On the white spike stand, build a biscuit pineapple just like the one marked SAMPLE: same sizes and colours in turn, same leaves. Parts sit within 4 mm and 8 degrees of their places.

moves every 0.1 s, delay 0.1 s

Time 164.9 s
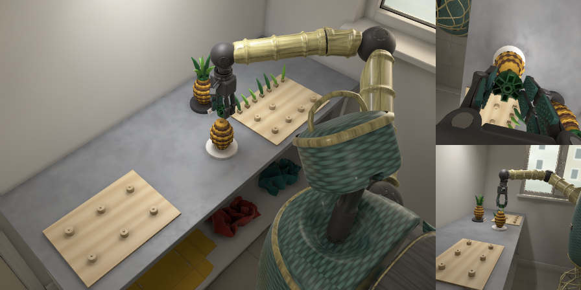C547 R502752527501600500429501570050e622683524

hold
hold
R500500499
hold
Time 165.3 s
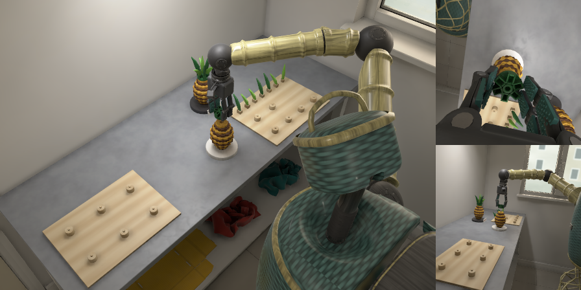C547 R500752526500600500428500570050e619682524

R500500500500501500500
R500502500500504500500
R501504500500507500500
R500506500500511499500
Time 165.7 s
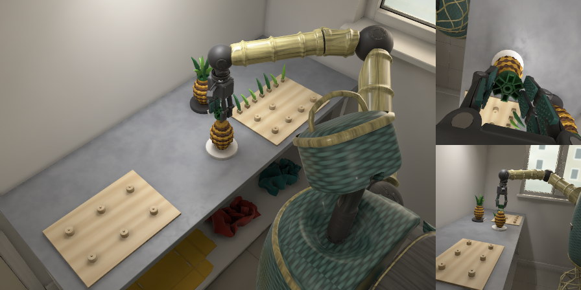C547 R500753526500600500431500572050e619682524

R500507500500512500500
R500509500500510500500
R501510500500506500500e500506502
R500510500
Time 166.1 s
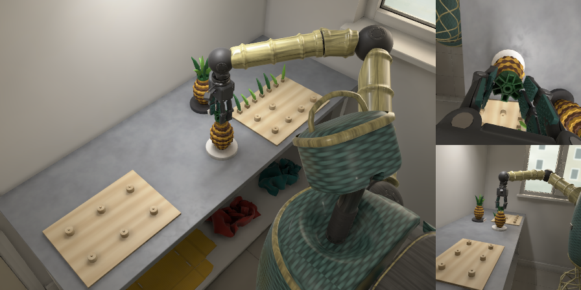C547 R500756526500600499443501582050e619682524

R499508500
R499503499
R500500499500500500497
hold
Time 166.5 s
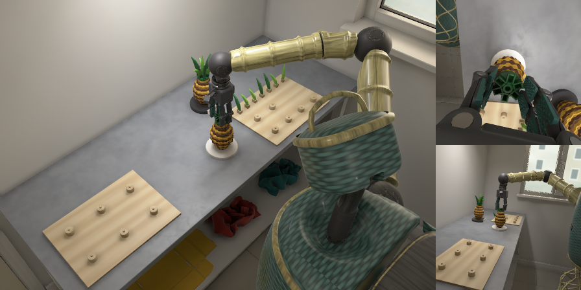C547 R500759526500600499444501583050e619684525

hold
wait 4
R500501501
R501501501
hold
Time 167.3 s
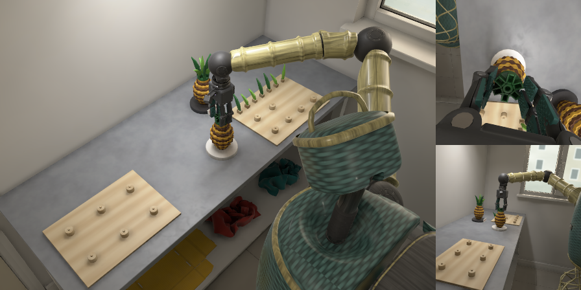C547 R500759526500600499444501583050e619684525

hold
R500501500500500500515
hold
hold
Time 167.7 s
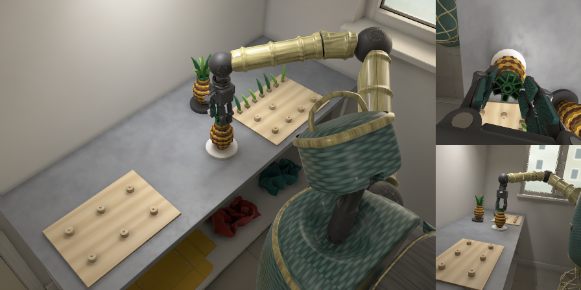C547 R501760526500600499444501583055e619684525

hold
R499497499
R499490499
R501481502500502500500
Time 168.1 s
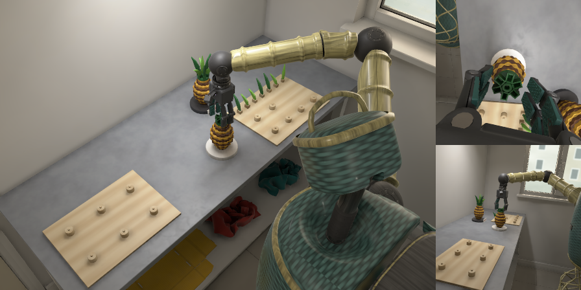C547 R501759526500600499444501583065e619684525

R506474508500507500500
R512475517500511500500e513496496
R520487530500514500500e519504498
R526501539500515499500e521509499
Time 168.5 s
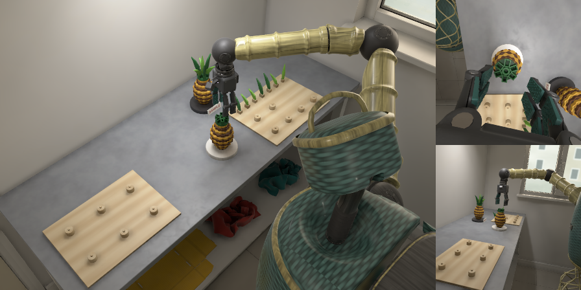C547 R504749532500600499454500589065e623681523

R528506543500515499500e522510499
R527505543500515500500e520510499
R528505542501516500500e519510499
R528506542501516499500e517510499
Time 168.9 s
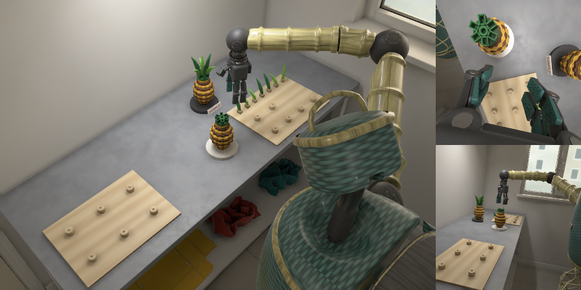C547 R517751551499600498476501597065e632685523

R528506542501515500500e514509499
R528506543501515500500e513509499
R528506543501515500500e510507499
R527506542501515499500e507507500
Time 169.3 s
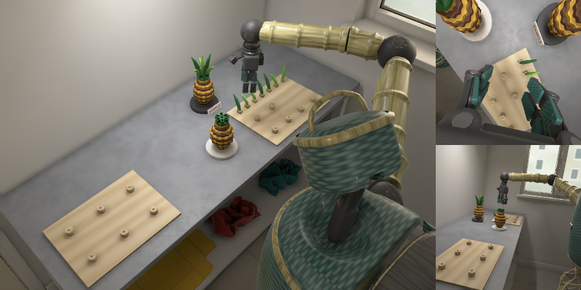C547 R529754569499600499499501600065e639690522

R527506542501515499500e506507500
R528505543500515500500e503506501
R528506542500515500500e502506501
R528506542501515499500e500506502
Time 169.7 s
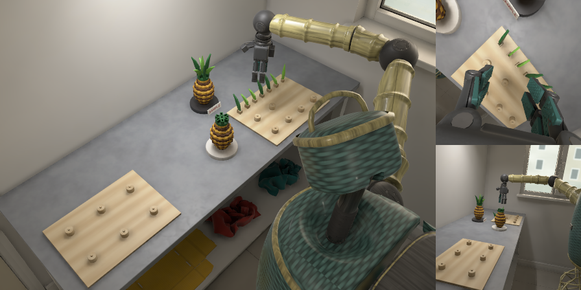C547 R542757588499600498522502597065e641693522

R527506542501515499500e497506503
R527505542501516500500e495504503
R527506541501516499500e492505504
R527506542501515499500
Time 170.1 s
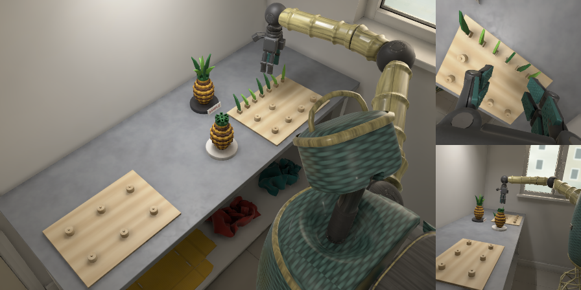C547 R554760607499600499545502589065e640695523

R526509541501514500500
R524512538501513500500
R522515534501512499500
R518516528501510499500e487512506
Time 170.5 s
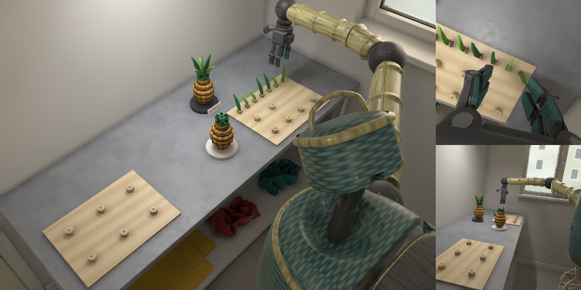C547 R566764624499600499562502578065e635698526

R511514519501507499500
R506510511501504500500
R502504504
hold
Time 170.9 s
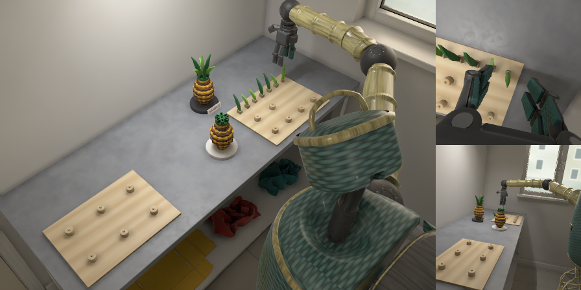C547 R571770632499600499570501572065e630702528

hold
hold
hold
R498498498
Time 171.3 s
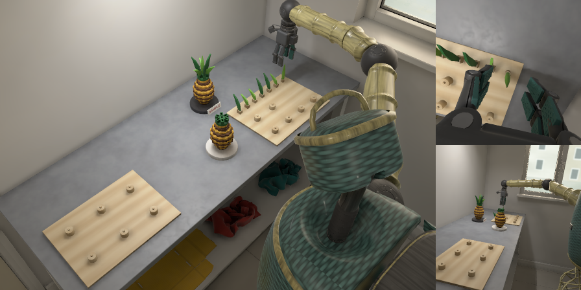C547 R571770632499600499569501572065e630702528

hold
hold
hold
R501507502500500499469
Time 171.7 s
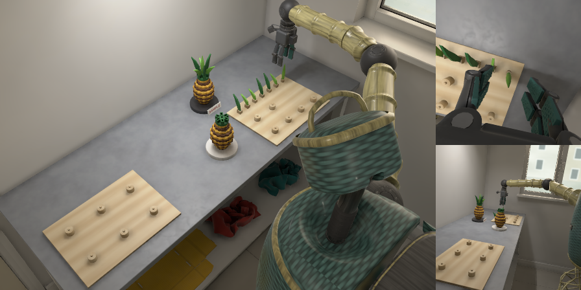C547 R570769632499600500569501572065e630702528

R500514503501500498500
R499520501
R499521499
R499522499
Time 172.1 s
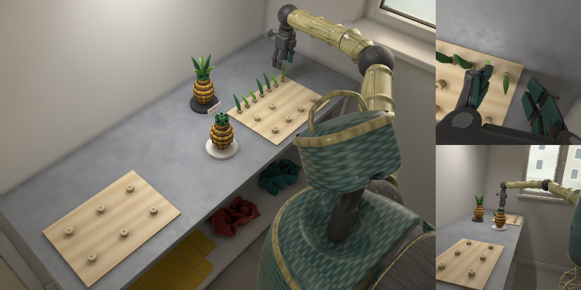C547 R571777633501600500569499572065e628703529

R499523499
R499520499
R500514499e500508502
R500507499e501506501
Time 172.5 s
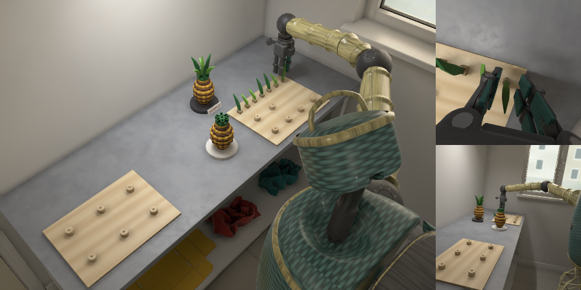C547 R570786633501600500569499572034e628707529

Re500502501
hold
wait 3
R500499500
R501499500
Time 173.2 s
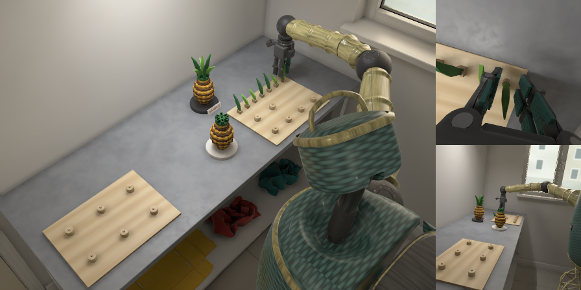C547 R570787633501600500569499572034e628708530

hold
hold
hold
R499499499500500500477
hold
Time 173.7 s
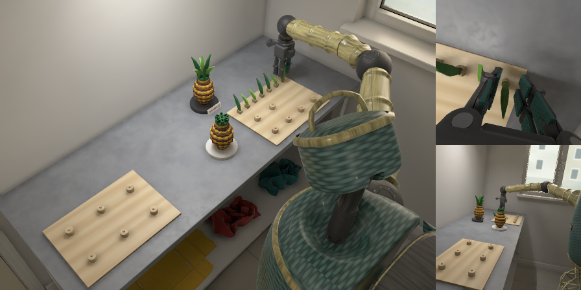C547 R571787633501600500569499572034e628708530

hold
hold
R500495499
R500488499
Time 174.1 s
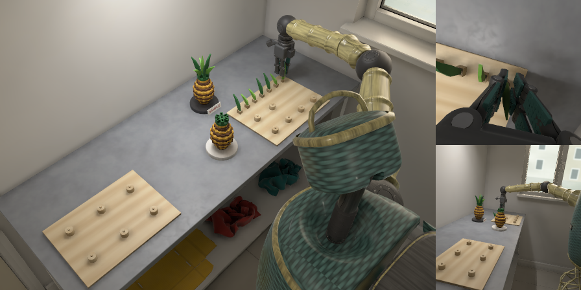C547 R571787633501600500569499572014e628708530

R498479497
R495471494
R488471484e509489496
R479475470
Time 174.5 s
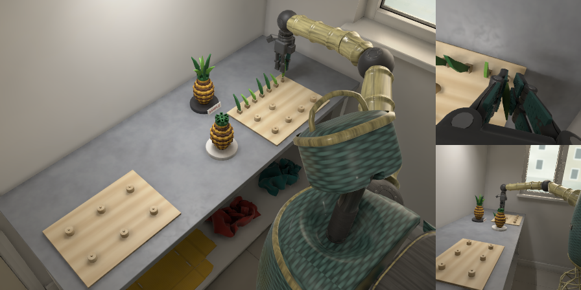C547 R570780632501600500569499572014e629704529

R473480461
R469482458
R469484458e510491495
R469485457
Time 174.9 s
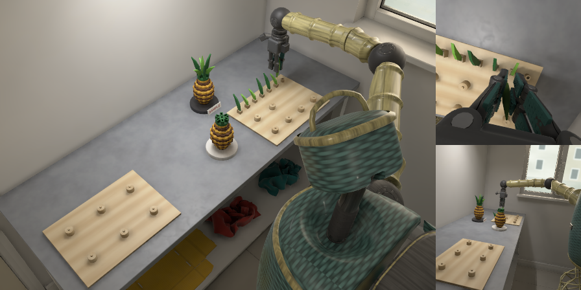C547 R559771617501600501569498572014e635698526

R470485458
R470485458498500501500
R470485457e501491497
R469485457e499492498
